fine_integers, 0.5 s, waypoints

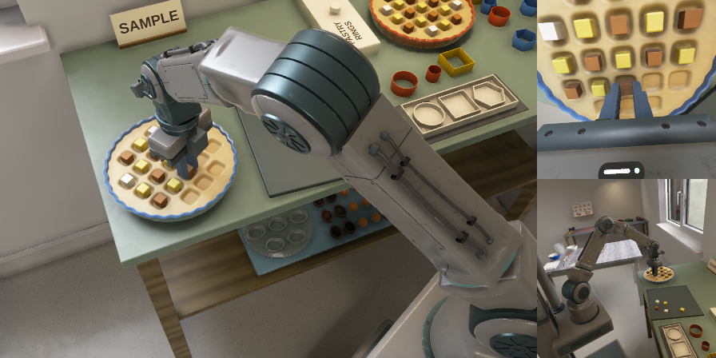R 614 74 46, 0 0 -100, 16 -99 0, 16. Camera 107 407 829, 40 -43 -81, -73 -68 1
61440,7381,4561,-31270,-2497,-46,1637

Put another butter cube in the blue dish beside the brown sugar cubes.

61408,7381,5059,-31272,-2501,-61,2737
